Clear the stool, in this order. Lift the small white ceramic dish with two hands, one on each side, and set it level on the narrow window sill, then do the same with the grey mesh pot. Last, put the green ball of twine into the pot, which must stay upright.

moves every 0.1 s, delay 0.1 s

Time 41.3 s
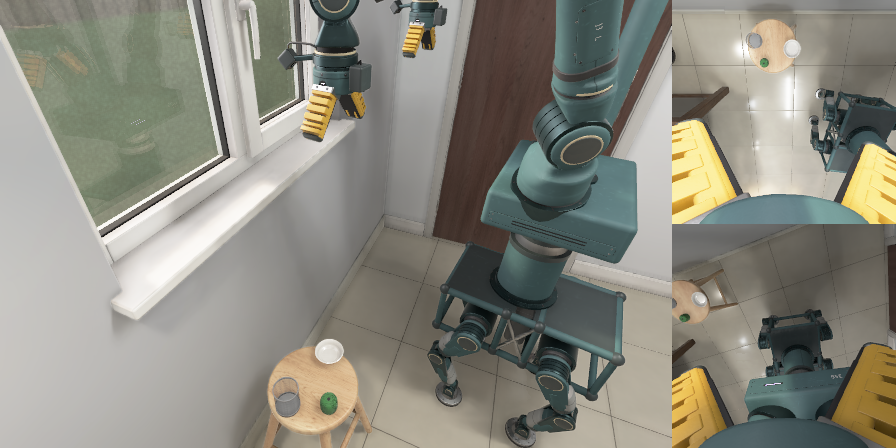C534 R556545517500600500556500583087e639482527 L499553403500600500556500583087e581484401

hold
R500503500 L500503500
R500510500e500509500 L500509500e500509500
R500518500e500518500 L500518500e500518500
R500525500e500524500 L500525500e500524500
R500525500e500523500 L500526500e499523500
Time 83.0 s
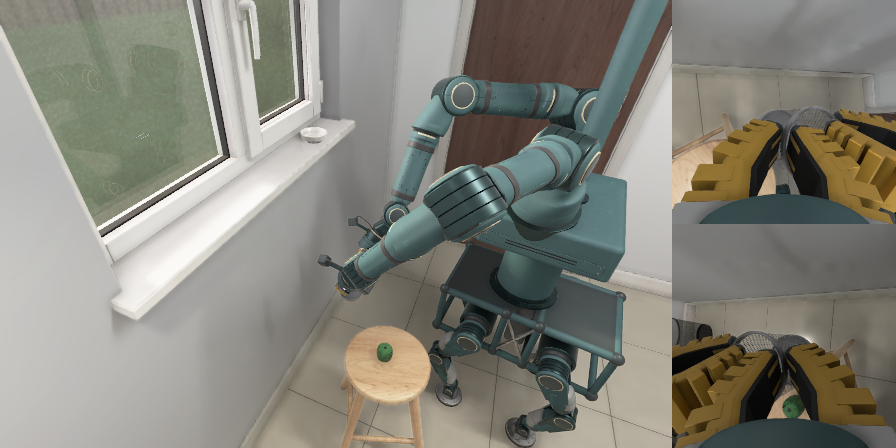C534 R512672450441577473516543589005e576566491 L505673436484577562559457569005e547570367

R481449520 L481448517
R482448520 L481448517e499456522
R483447520499499500500 L483447517501499499500
R485448520499498500500 L484447517
R487447520 L486447517501499500500
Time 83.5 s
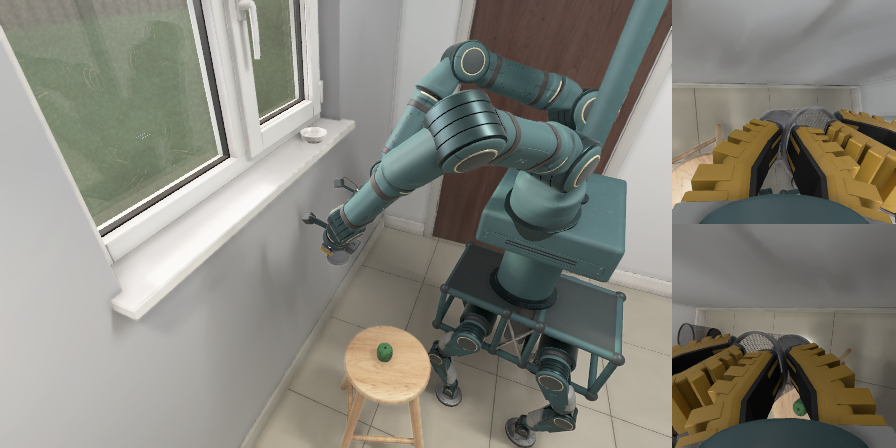C534 R502646459442577472514543589005e581547497 L496646445483577561557457570005e545546378

R488447520499499501500 L488446517
R491446520499498501500 L490445517501499500500
R493444521 L492444518
R496445521 L496444518
R499445520499499500500 L499444516501499500500
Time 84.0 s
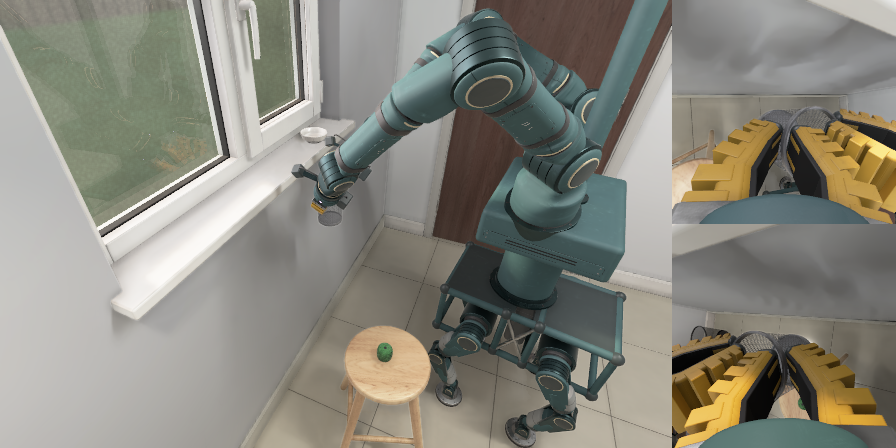C534 R497619469442576471512543589005e588532503 L491619455481577561556457571005e551526389

R503444520 L502444517
R505445521499499500500 L504445518
R503446522499498500500 L502446519501500499500
R500446524 L499446521501499499500
R494450528 L494449525
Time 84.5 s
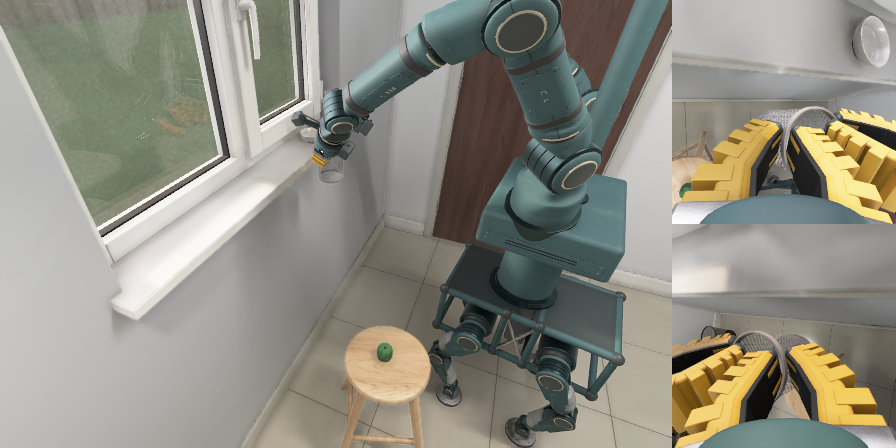C534 R498591478443577470511543590005e599517508 L493592464481577561554457572005e563510398

R487454530499499500500 L486454527501499500500
R476465534 L474465530
R465478535499499500500 L464477532
R457494536 L456494533
R457509533499499501500 L456508530502499500500
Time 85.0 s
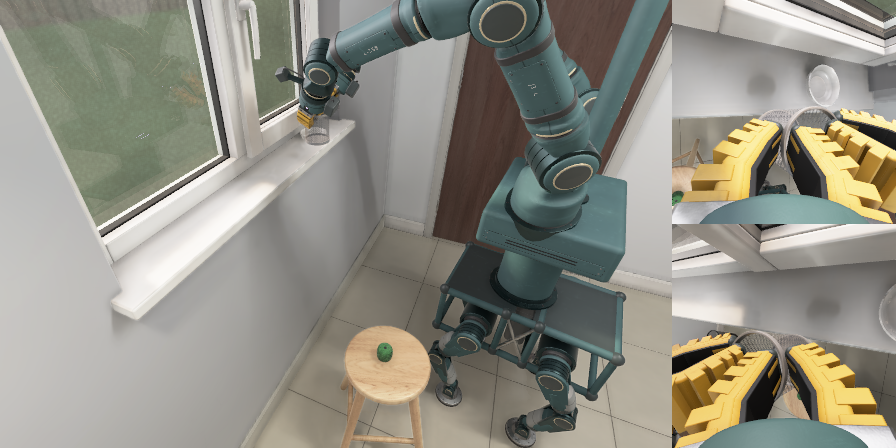C534 R487573493444577469510543590005e599519513 L482574479480577560554457573005e562508407

R466522526 L464521522
R476529518 L475528514
R488526510 L486526506
R495520505 L494519502
R499510502 L498509499
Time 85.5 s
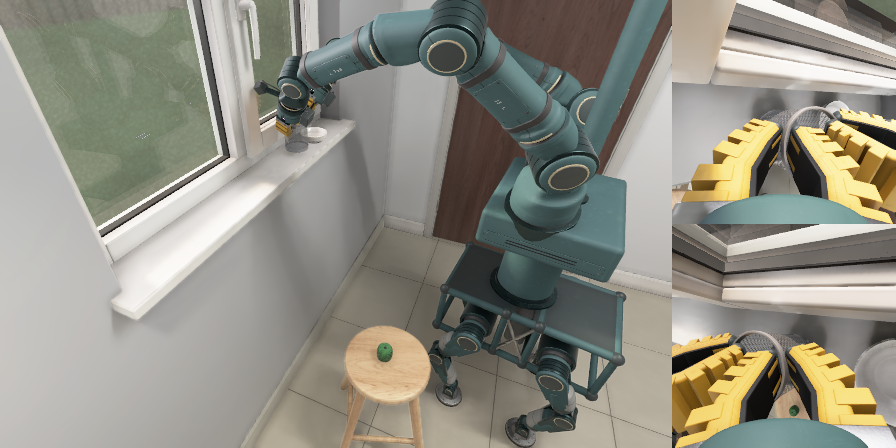C534 R474584503444577469509543590005e586539516 L468585489480577561553456573005e547520416

L499503498
hold
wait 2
R501502502 L499501499
R501504502 L499504499
R500505502 L499505498
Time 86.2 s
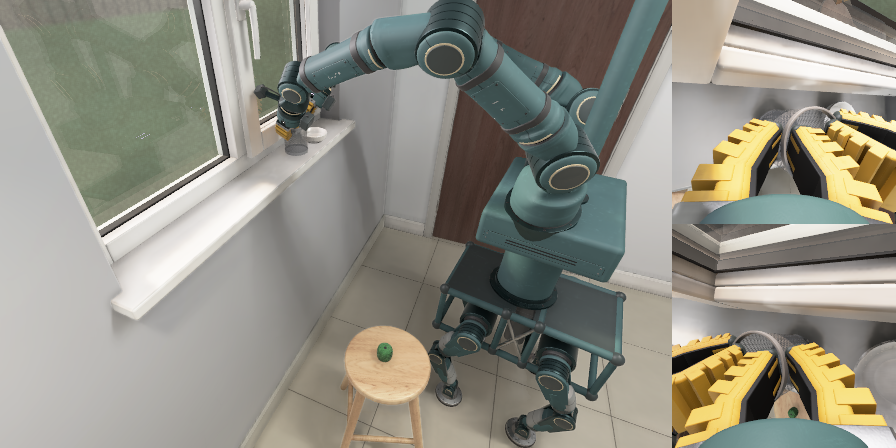C534 R474586503443576469509543590005e585540516 L468587489479577561553457573005e546522416

R500505501 L499505498
R501505501 L499504498
R501505501 L499504498
R501505501 L499504498
R500505501 L499505498
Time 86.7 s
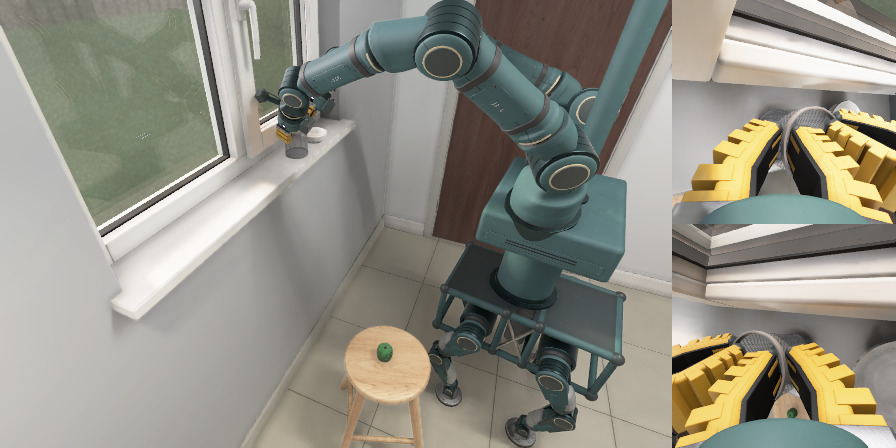C534 R474589503443576469509543590005e585540516 L468589489479577561553457573005e545522416

R500500500500500500500 L500500500500500500500
R500500501 L499500499
hold
hold
hold
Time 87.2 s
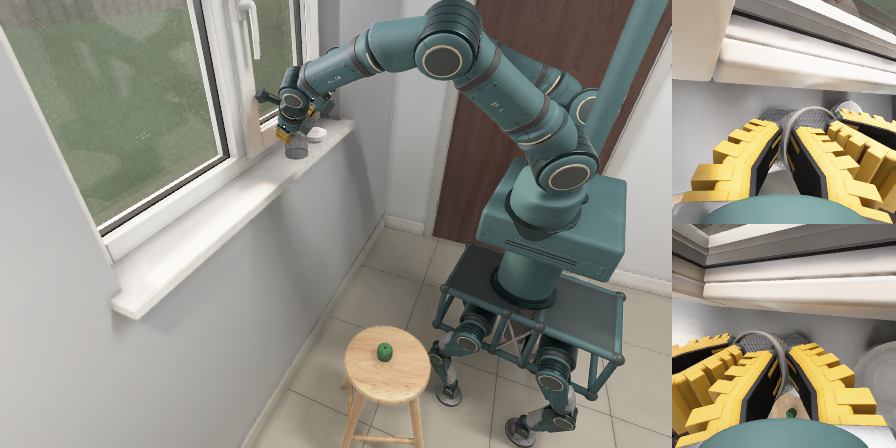C534 R474589503443577470510543590004e585540516 L468589489479577560553457573005e545522416

hold
R500500501498499500510 L499500498501500499510
L499500498502500499500
R500500502499499500509 L499500498502500500509
L499500498501500500500
L500501500
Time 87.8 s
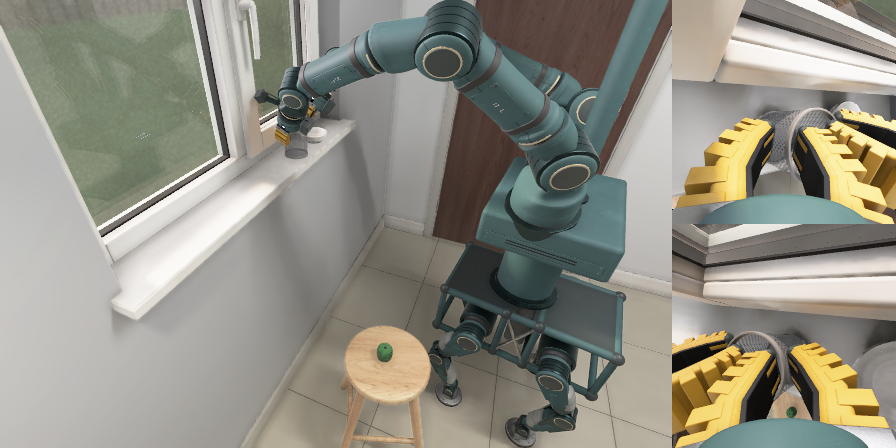C534 R474589503444577469509543590017e585541516 L468589488479576561553456573018e545523416

hold
R500499500 L500499500
R502495500 L501495498
R504488502 L502489496
R509479504 L505480491
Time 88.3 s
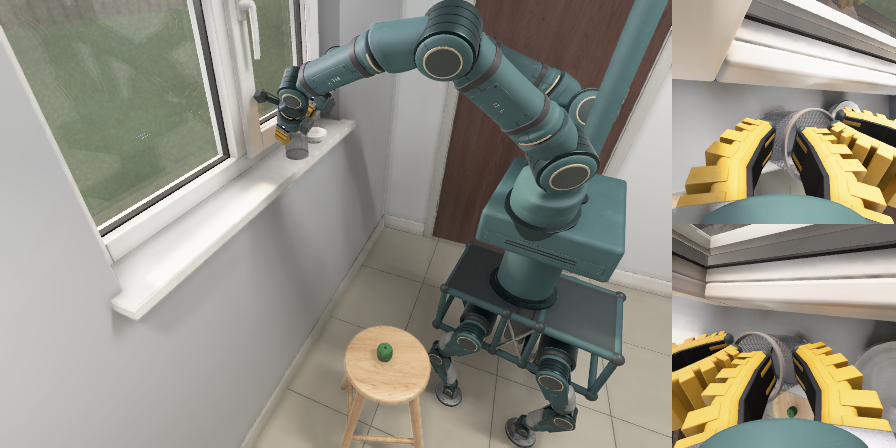C534 R474588504444576468509544590017e585540517 L468588488479576561553456573017e545522416

R516472505 L509474484499499500500
R528469506 L520476475498497501500
R539470506 L531482468497496501500
R547473505 L538491463495495501500
R551476505500500500500 L540499461494495501505
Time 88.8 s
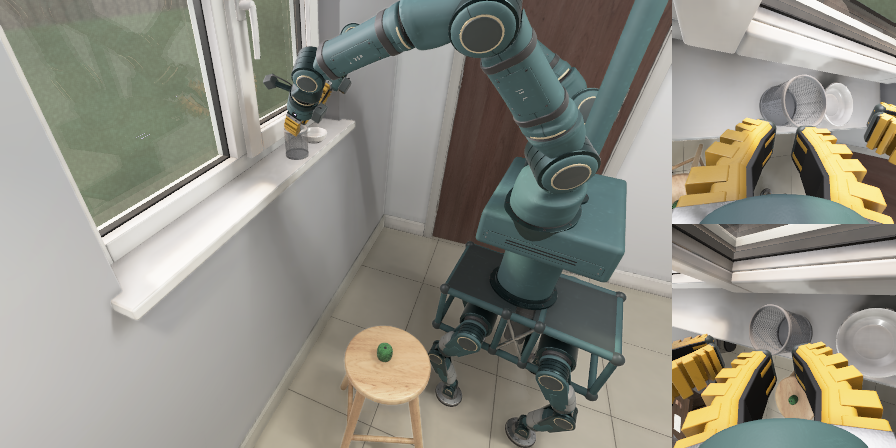C534 R487574506444576468509544590017e596525521 L478578476476578558550459576017e556512410

R549479505 L536513463493497499500
R545482504 L531526466493499497515
R535486503 L524539470492501495500
R526490502 L518546474491503494525
R513494502 L512551480491505493500
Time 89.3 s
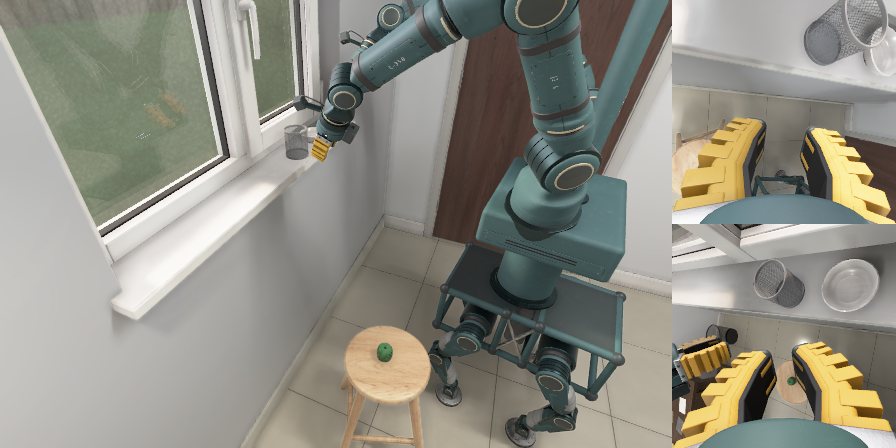C534 R510564508443576468508544590017e618506526 L494589459477585547547467582040e570503404

R505498501 L509554484491506493508
L507555485492506493500
R500500500500500500516 L506553486492506494506
L508554484492506494500
R500500500500500500533 L511553484491506495503
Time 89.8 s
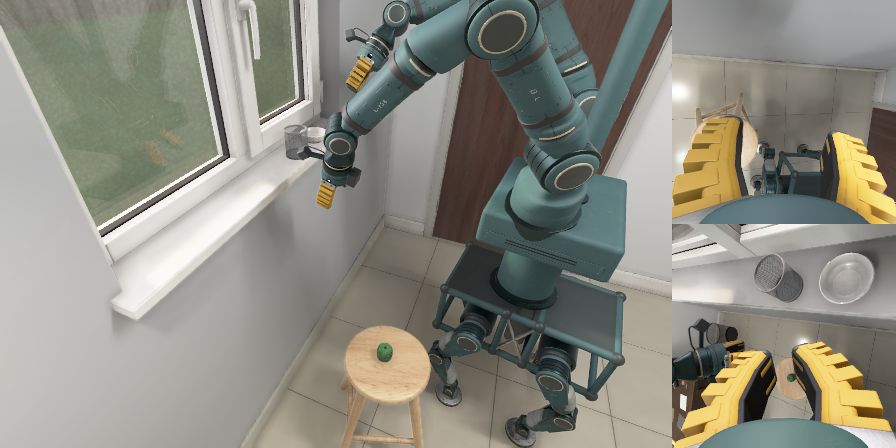C534 R512563508443576468509544590019e621504526 L498616451492593536552474581060e558512404

L514552482492505497500
R500500500500500500516 L516550482492504498500
L518550479493503498500
R499500500500500500517 L518547480493502499504
L521548479494502499500
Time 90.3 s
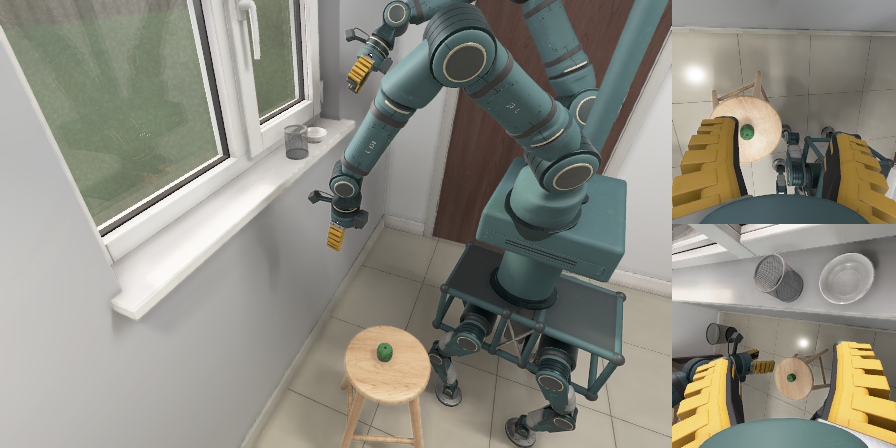C534 R512563508443576468509544590073e621504526 L506643441499597523557481580069e547523407

R500500500500500500505 L522546479494502500500
L525546477494501500500
L526545477494501501500
L526544477495501501500
L526544477495501502500
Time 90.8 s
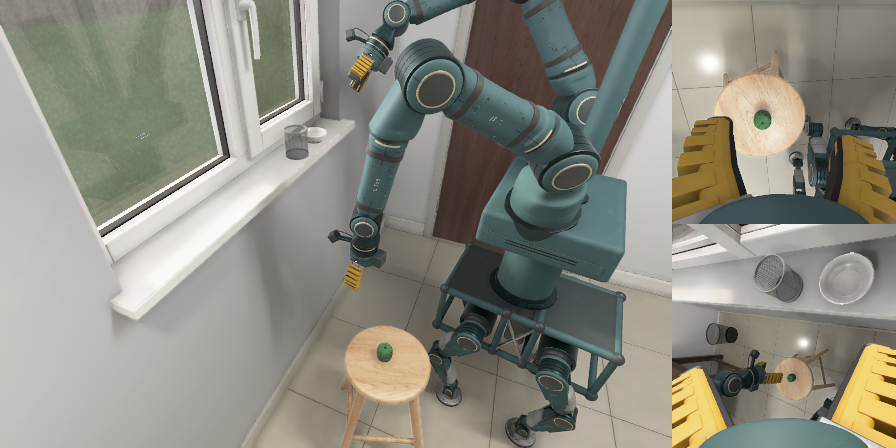C534 R512563509443576468509544590087e621504526 L518666430499599513559490580070e538535411

L525544477495500501500
L525545478495501501500
L522546480496501501500
L521548482496501501500
L516545485497500501500
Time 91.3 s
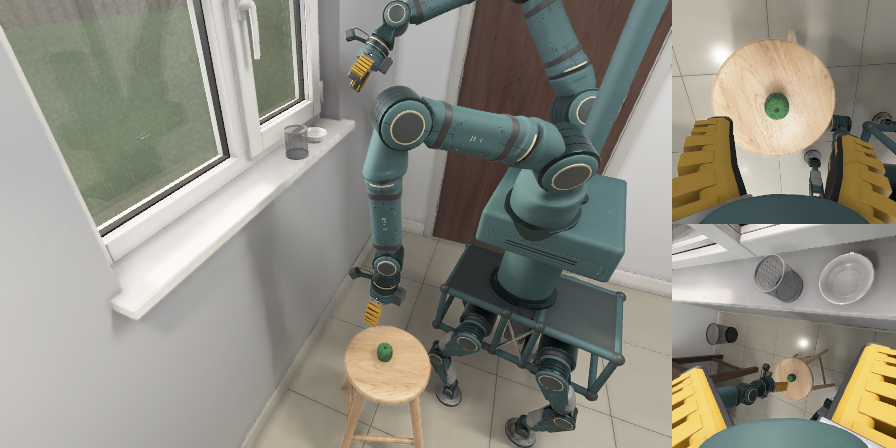C534 R512563508443576468509544590087e621504526 L530690419498600506560497580070e529554415

L511539489498500501500
L507529494
L504521497499500500500
L500510500
L500504500
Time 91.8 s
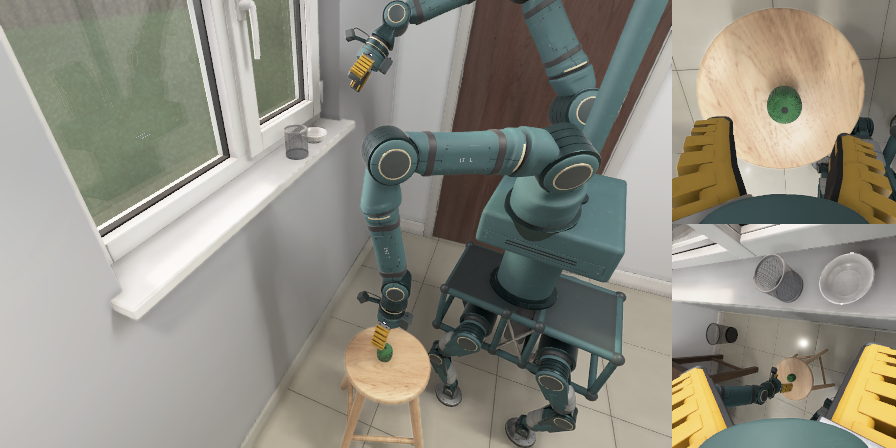C534 R512563508443576468509544590087e621504526 L535706415497600503560499580070e525573417

hold
hold
L500505501
L500511501
L500520500
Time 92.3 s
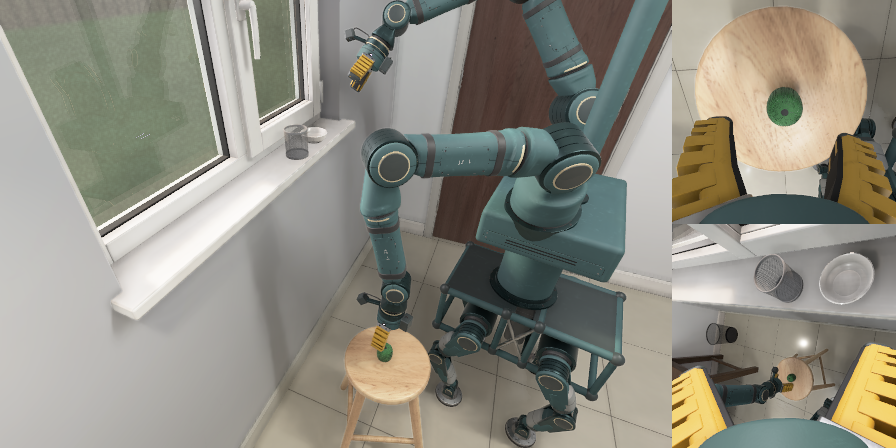C534 R512563509443576468509544590087e621504526 L535708415497600503560500580070e525574417

L500527500
L500530500
L500529501
L500523501
L500515501
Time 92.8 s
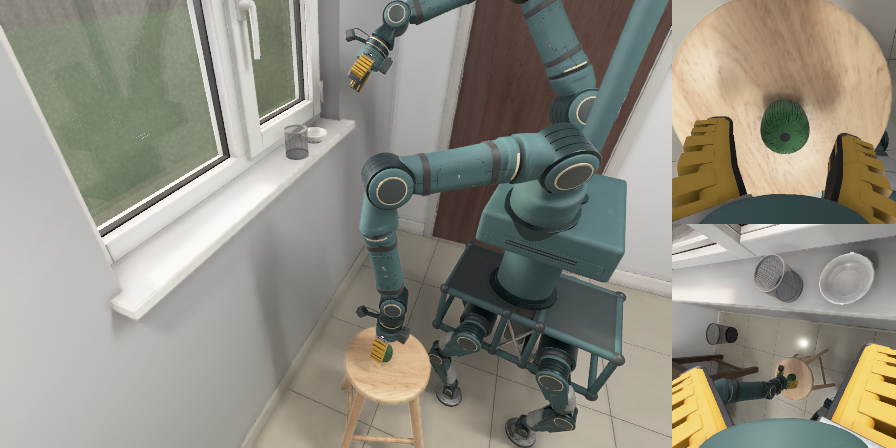C534 R512563508443576468509544590087e621504526 L535721415497600503560499580070e526587418

L499507500
hold
L500500500
L500500500500500501460
L500500500500500501460
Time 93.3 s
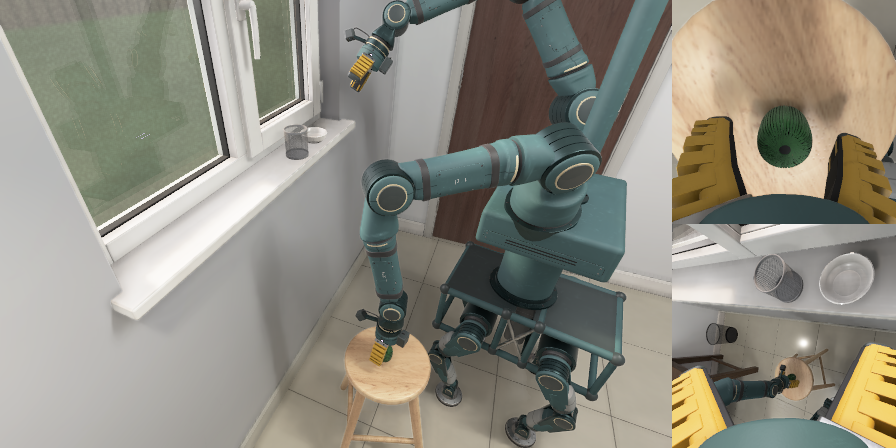C534 R512563508443576468509544590087e621504526 L535724415497600503560500580070e526591418

L500500500500500500460
hold
hold
L500500500500500500468
hold
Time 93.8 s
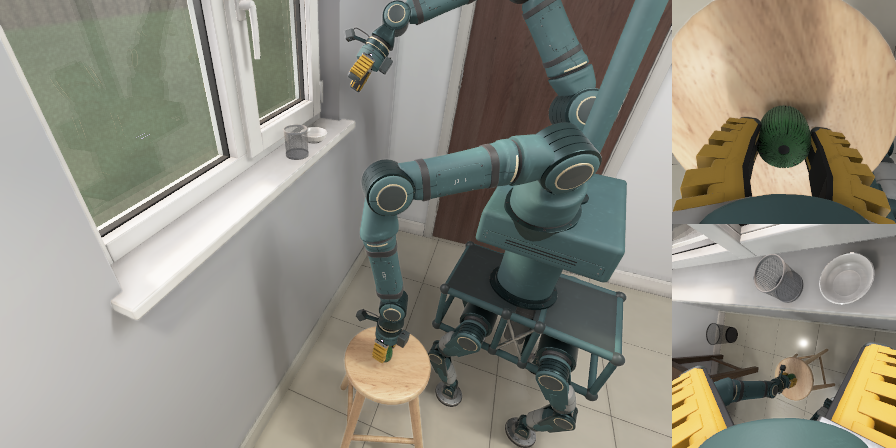C534 R512563508443576468509544590087e621504526 L535724415496600503560500580037e526591418

hold
L500500500
L500495500
L500488500500500500490
L500479500
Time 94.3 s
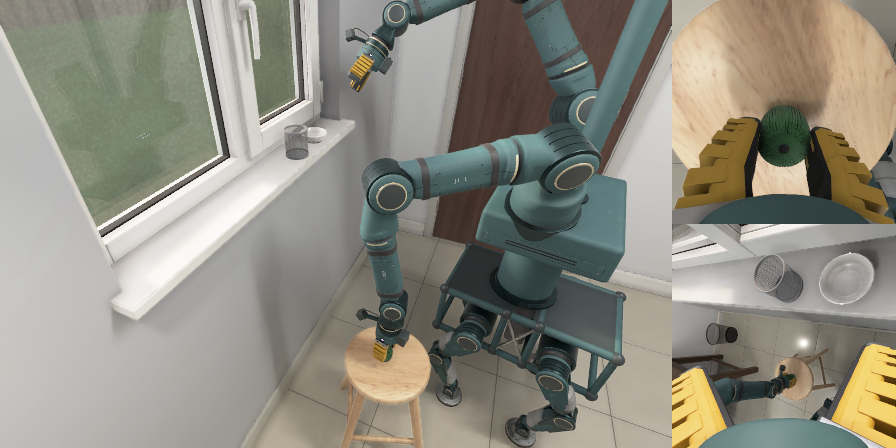C534 R512563508443576468509544590087e621504526 L535723415496600503560500580037e526591418

L500473500
L499475500
L500482500
L500491500500500500504
hold
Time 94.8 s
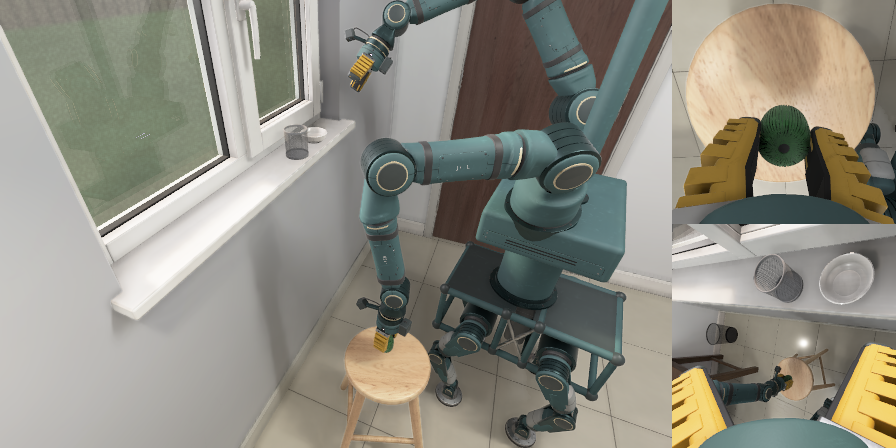C534 R512563508443576468509544590087e621504526 L535712415496600503560500580036e525580418

hold
hold
hold
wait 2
L498495502500501500500
L495488505
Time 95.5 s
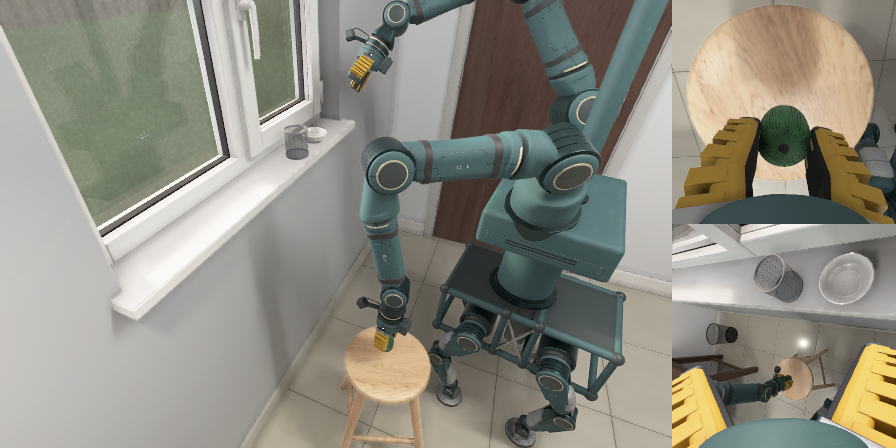C534 R512563508443576468509544590087e621504526 L534712415496600503560500580037e525579418

L490478510500502500500
L486471514500503499500
L481462519500504500500
L480457521500505500500
L479454523500505500500
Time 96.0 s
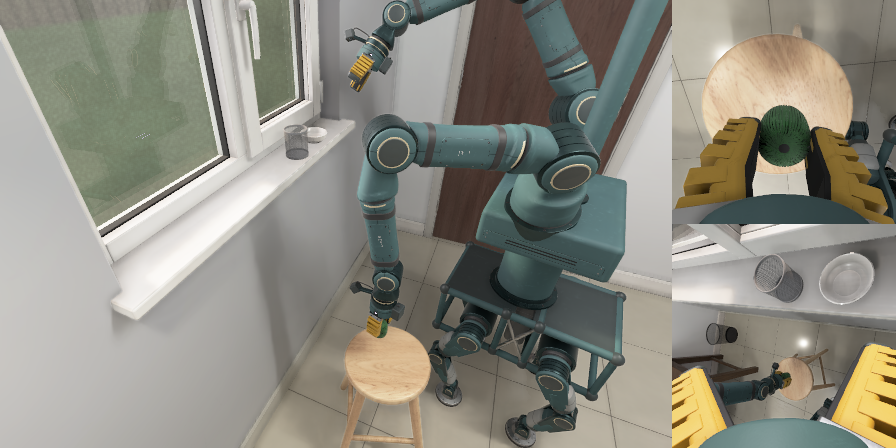C534 R512563508443576468509544590087e621504526 L529700421497600503564500577037e526566422

L480454522500505499500
L479453523500505500500
L480453522500505500500
L480453522500504500500
L481452522500504500500
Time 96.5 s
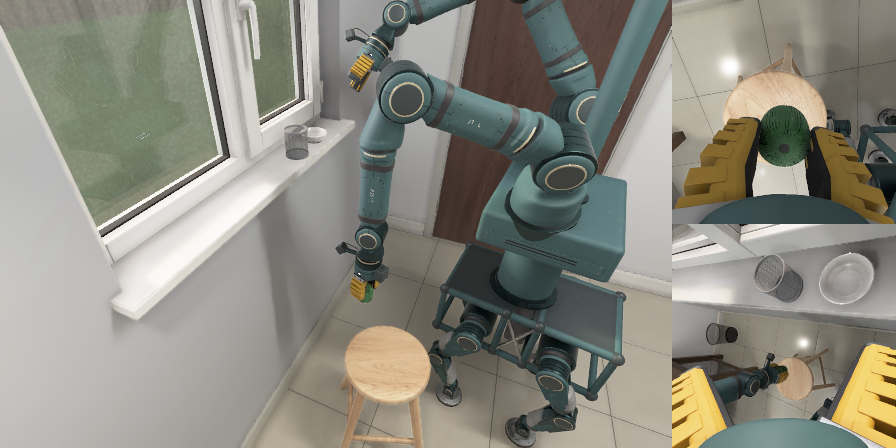C534 R512563509443576468509544590087e621504526 L518676432497600503570500571037e532543428

L481452522500505500500
L482452522500505500500
L482452522500505500500
L483451522500505500500
L484452521500505499500
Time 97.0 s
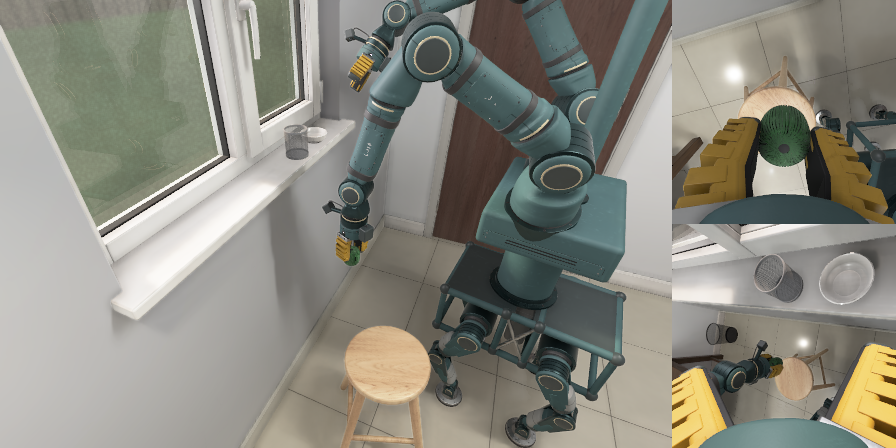C534 R512563508443576468509544590087e621504526 L509651443497600503576500565037e543525429

L484451522500504500492
L485451521500504500500
L487452521500504500500
L488451520500505500500
L490450520500505500500
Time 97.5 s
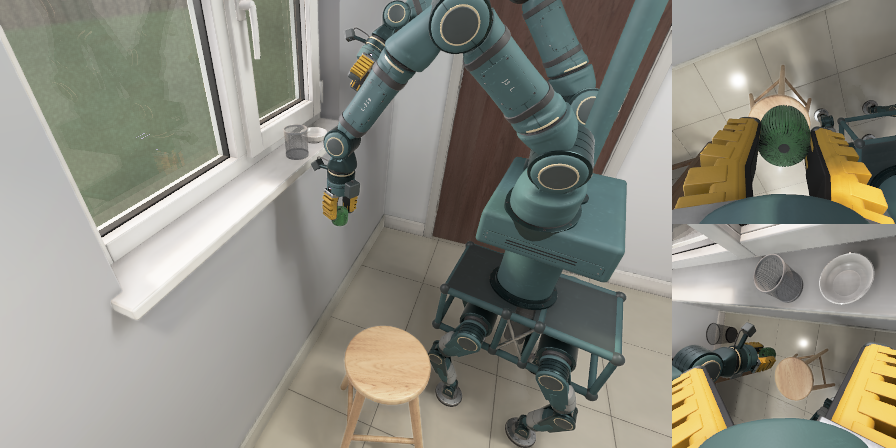C534 R512563509443576468509544590087e621504526 L501626454497600504581500559037e553513427

L492449520500504500500
L494448519500504499500
L495449519500504499500
L495448520501504500500
L494450520500504500500
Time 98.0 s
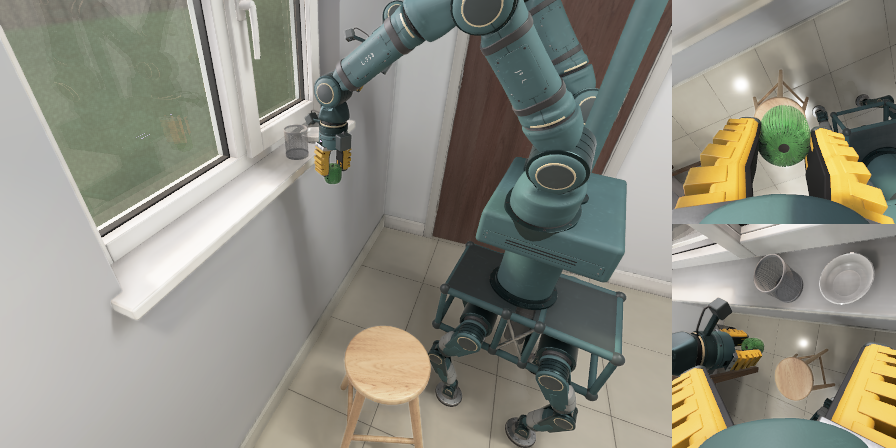C534 R512563508443576468509544590087e621504526 L497599464498600504585500552036e561506426

L492450521500504500500
L489452524500504500500
L485456526500504500500
L478461530500504500500
L471469533500503500500
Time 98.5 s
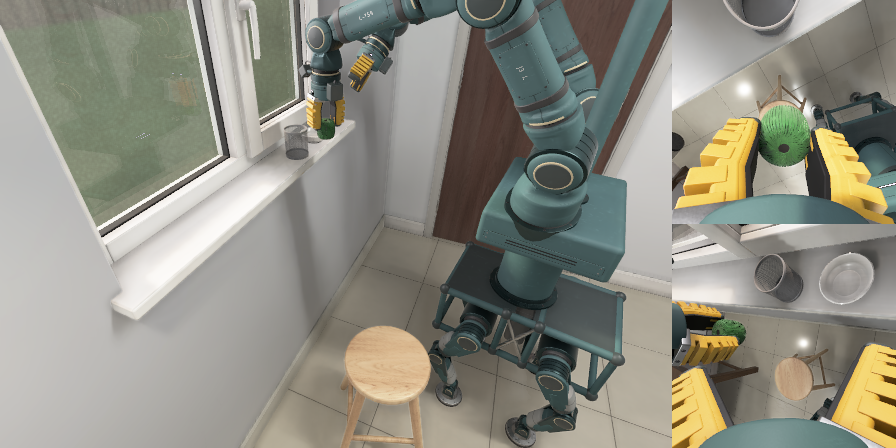C534 R512563508443576468509544590087e621504526 L493574476498600504589500546036e563505429

L464485534500502500500
L461500533500502500500
L465515528
L473523521
L484523512
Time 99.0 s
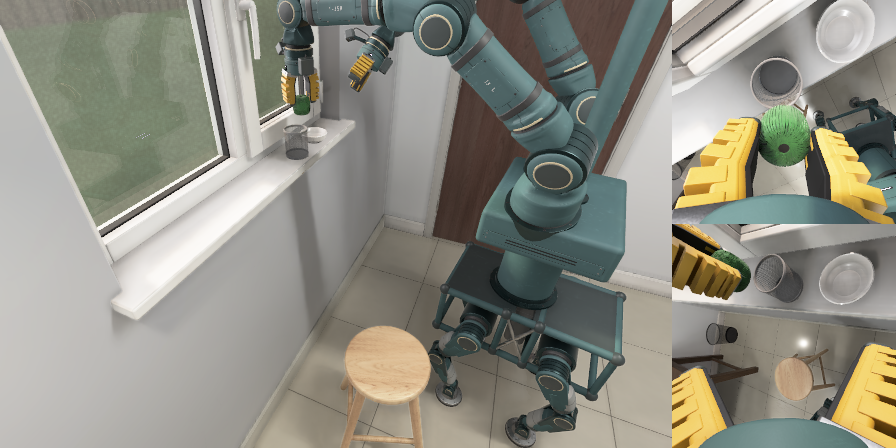C534 R512563509443576468509544590087e621504526 L476567492499600504591499542036e549520447

L492518505
L498510501
hold
hold
hold
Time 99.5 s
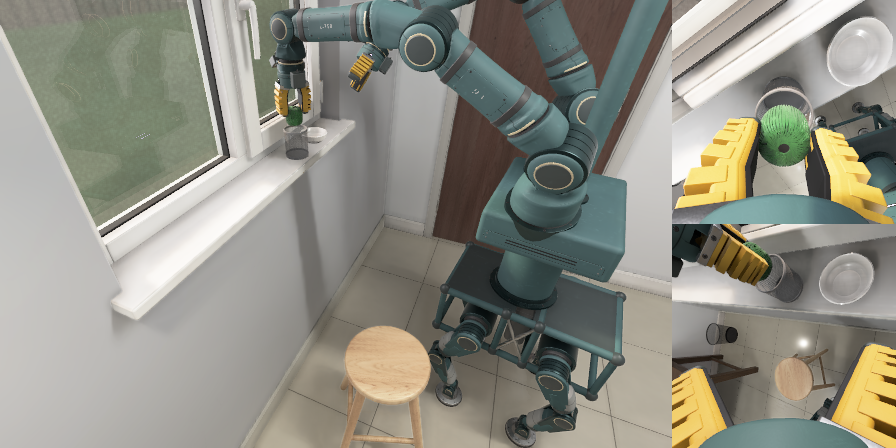C534 R512563509443576468509544590087e621504526 L472575495498600504591500542036e545527450

L500504499
L500510498
L500516499
L500520499
L500518500
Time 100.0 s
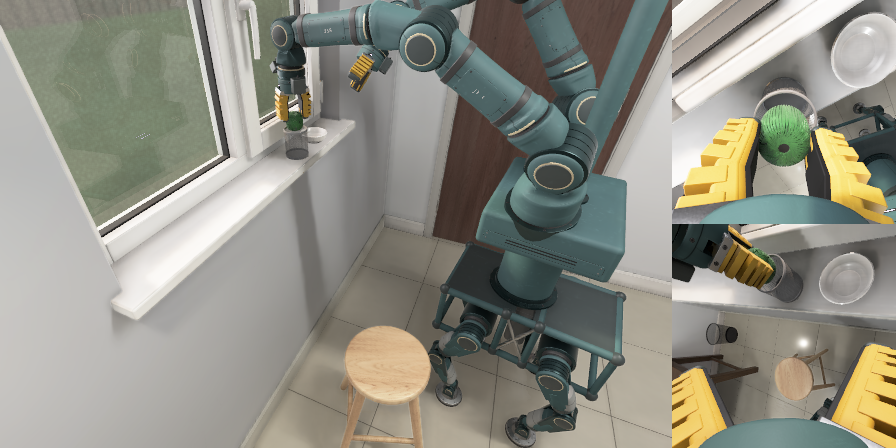C534 R512563508443576468509544590087e621504526 L472579495498600504590500543036e545526450

L500513500
L501506500
hold
L500500500
hold
L500500500500501500521
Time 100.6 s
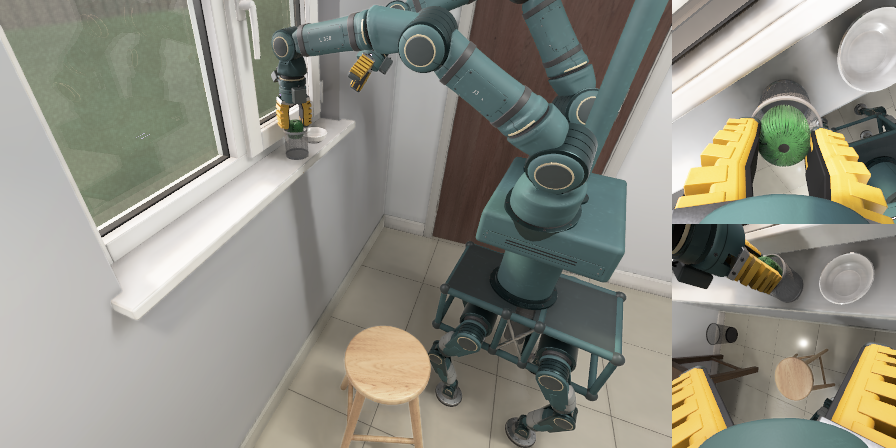C534 R512563508443576468509544590087e621504526 L472584495498600504590500543036e545527449

hold
hold
hold
hold
hold
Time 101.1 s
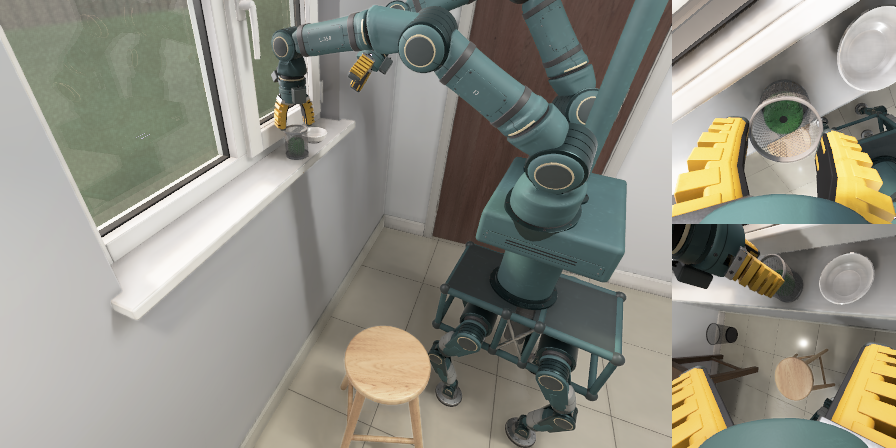C534 R512563508443576468509544590087e621504526 L472584495498600504591500542054e545527449

L500499500
L500495500
L502488500500500500506
L505479498
L509471494500500500516
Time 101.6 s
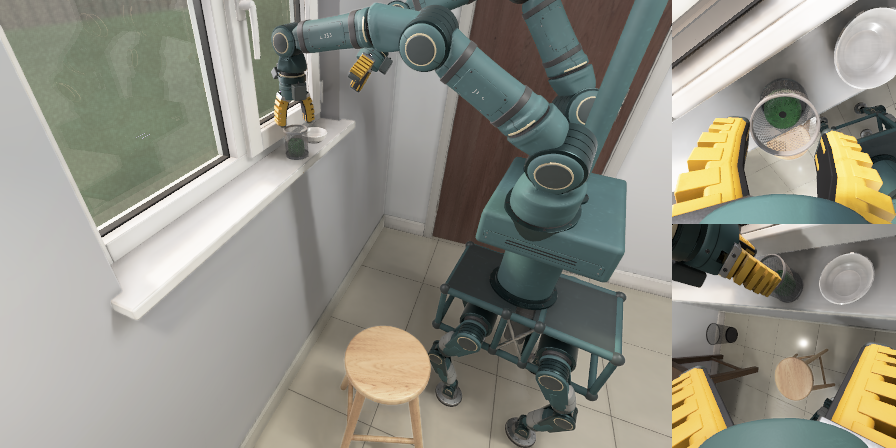C534 R512563508443576468509544590087e621504526 L472581495498600504591500542053e545526449

L519471485
L529474476500500500525
L536482470
L538488469500500500506
L534493473
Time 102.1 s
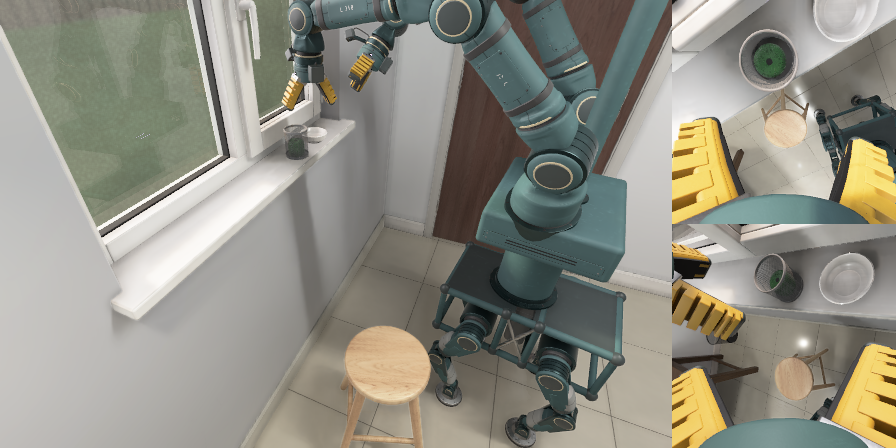C534 R512563508443576468509544590087e621504526 L485569484498600504591500542083e555512439

L529495476
L521497483
L513498489
L506499495
hold
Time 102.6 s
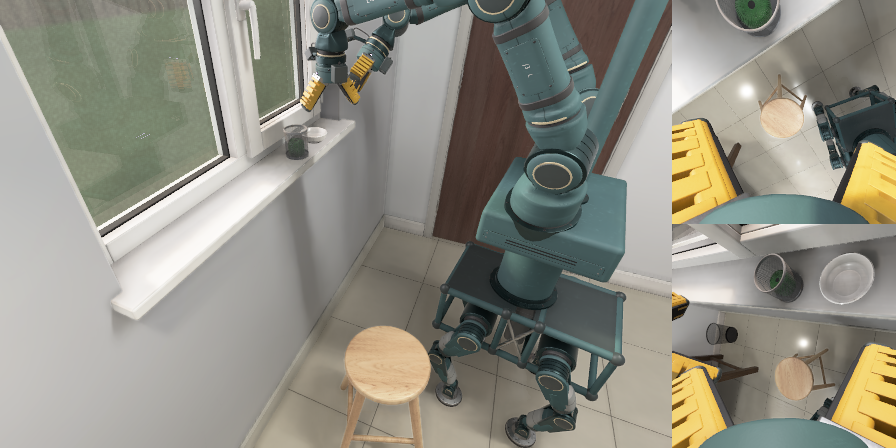C534 R512563508444576468509544590087e621504526 L497567475498600504591500542085e567502427

hold
hold
hold
L501506497500499500500
L502513493
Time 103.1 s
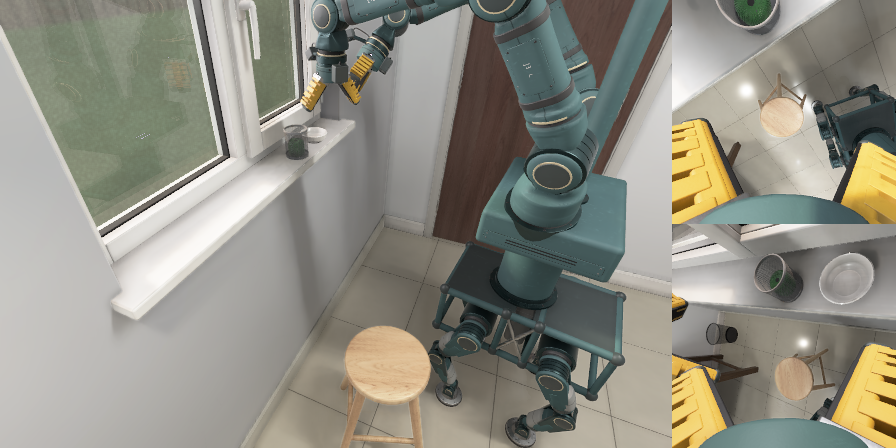C534 R512563508443576468509544590087e621504526 L497567475498600504591500542085e567502426

L503523487501498501500
L504531483502498502497
L506540478502497503500
L507546475502497503495
L508548474502497503500
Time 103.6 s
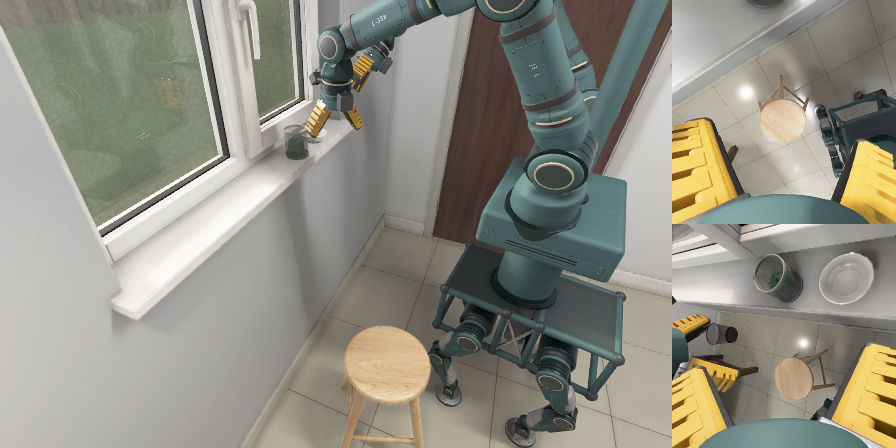C534 R512563509443576468509544590087e621504526 L499582467495600506589502546081e568501422

L508550473502496503497
L509549474502496503500
L510549474502496503497
L510548474502496503500
L511549473502496503497
